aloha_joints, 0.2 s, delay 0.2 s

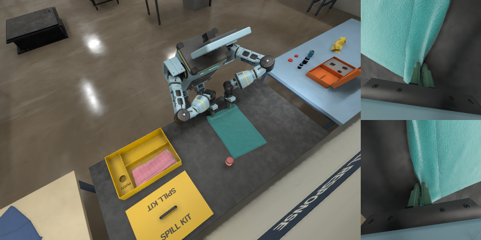R joints 99 26 -101 133 46 -95 19, 359 -75 816, 36 -1 -93, 93 -1 36, 6. L joints 124 22 -124 133 52 -73 31, 374 95 816, 37 0 -93, -93 1 -37, 6. Torso joints 402. Base. Camera 902 -655 1973, -48 24 -85, 52 85 -6
[2.169, 0.382, -2.165, 2.328, 0.903, -1.273, 0.537, 0.06, 1.731, 0.455, -1.755, 2.321, 0.802, -1.663, 0.329, 0.05, 0.402, 0.000, 0.000, 0.000]

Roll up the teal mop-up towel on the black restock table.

[2.161, 0.385, -2.178, 2.316, 0.882, -1.266, 0.532, 0.05, 1.728, 0.457, -1.764, 2.308, 0.785, -1.657, 0.327, 0.04, 0.402, 0.000, 0.000, 0.000]
